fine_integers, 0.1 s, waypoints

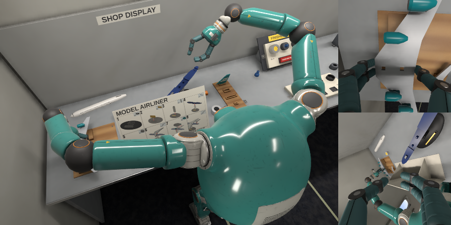R 456 34 338, -4 73 -68, -43 -63 -65, 26, tips 0 -22 146, 12 21 146, -12 20 147. L 348 670 69, -1 0 -100, -1 -100 0, 79, tips 0 50 145, 12 -46 146, -12 -46 146. Base. Camera -244 384 930, 58 -18 -80, -34 -94 -3
45578,3355,33792,-22785,4904,2728,2554,0,-2220,14560,1151,2050,14637,-1151,2038,14657,34751,66996,6916,-31386,197,95,7867,0,4958,14542,1152,-4636,14650,-1151,-4603,14636,0,0,0

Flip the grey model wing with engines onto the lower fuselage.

45481,3337,33774,-22838,4999,2788,2590,0,-2245,14566,1151,2061,14665,-1151,2071,14666,35022,64776,9916,-31507,119,165,6508,0,1837,14059,1151,-2246,14352,-1151,-2115,14335,-27,5,1
